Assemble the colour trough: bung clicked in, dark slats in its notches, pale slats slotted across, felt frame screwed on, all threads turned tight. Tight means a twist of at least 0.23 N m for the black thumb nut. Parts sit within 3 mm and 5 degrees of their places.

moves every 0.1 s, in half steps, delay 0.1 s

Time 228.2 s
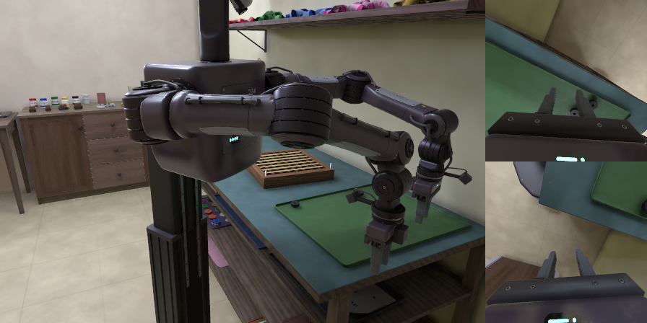C520 R582629419500600500567500574039e522530384 L635629477500600500432500427038e590537531

hold
hold
B497502503
B490508513
B480516527
B469524541
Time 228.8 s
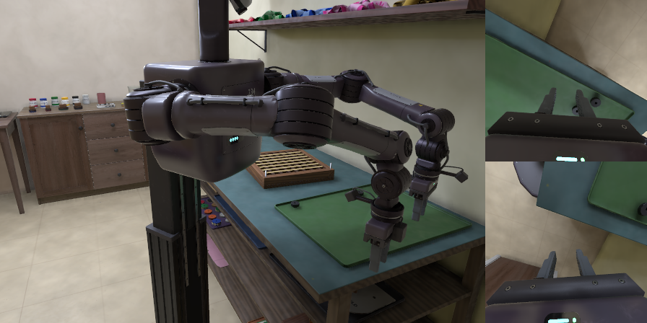C520 R582629421500600500566500575039e523530387 L635629480500600500433500426038e588537535

B460530552
B455534559
B452536562
B452535562
L497498490502500500500 B455533559
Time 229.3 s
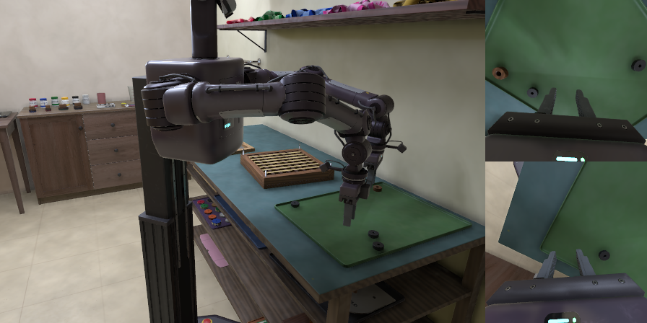C520 R578629478500600499548501588039e529530424 L617629547500600499451499413038e563537583

B461529552
B468524542
B478517530
B489509516
B496505508
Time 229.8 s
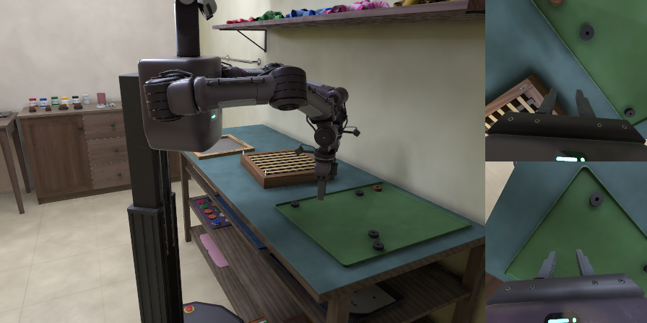C520 R568628516501600499533501594039e528530458 L594629590500600500466500406038e533537620

B495509511
B490519524
B484530537
B478539548
B474545555
